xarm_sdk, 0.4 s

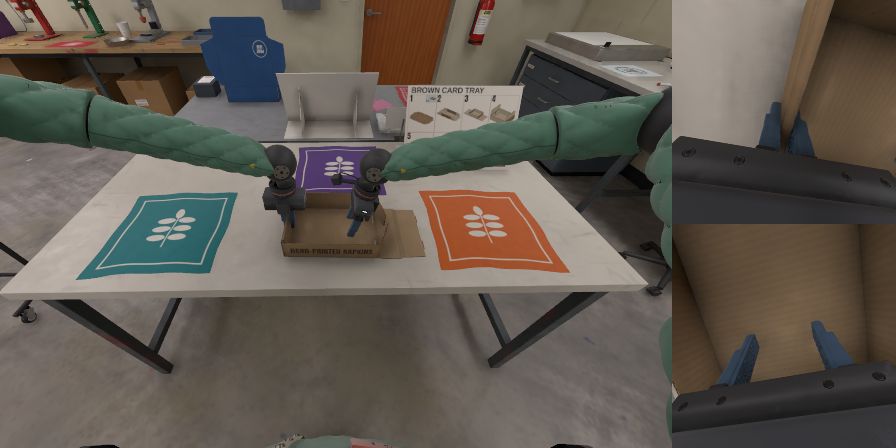R 693 -45 31, 0 27 -96, 100 -2 0, 64. L 696 139 31, 0 0 -100, -2 -100 0, 9. Base. Head 0 45. Camera 146 0 588, 70 0 -71, 0 -100 0
right.set_servo_cartesian([693.1, -45.4, 30.7, -179.9, -15.6, 89.0])
right.set_gripper_position(496)
left.set_servo_cartesian([696.4, 139.4, 30.6, 179.9, 0.0, -1.1])
left.set_gripper_position(70)
base.move(0.0, 0.0, 0.0)
head.move(-0.1, 44.9)

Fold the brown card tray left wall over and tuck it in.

right.set_servo_cartesian([682.6, -20.7, 64.0, -185.7, -15.0, 90.2])
right.set_gripper_position(349)
left.set_servo_cartesian([696.3, 139.4, 31.2, 180.0, 0.1, -1.1])
left.set_gripper_position(47)
head.move(-0.1, 44.8)
